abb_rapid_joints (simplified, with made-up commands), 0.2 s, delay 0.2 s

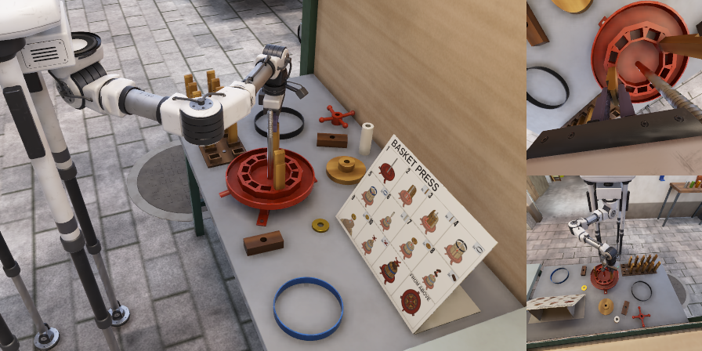R joints 55 90 -92 103 90 -88 79, 741 -25 939, 0 0 -100, -50 -86 0, 15. Torso joints 690. Base. Camera 292 -1204 1798, 25 72 -64, 94 -34 -1
MoveAbsJ [54.6,90.3,-91.5,103.2,90.2,-88.4,78.8], v10, fine, tool0;
g_MoveTo 15.5;
Set_torso [689.9];
Set_base [0.0,0.0,0.0];

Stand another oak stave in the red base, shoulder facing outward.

MoveAbsJ [54.6,90.1,-91.7,103.2,90.0,-88.2,78.8], v10, fine, tool0;
g_MoveTo 30.2;
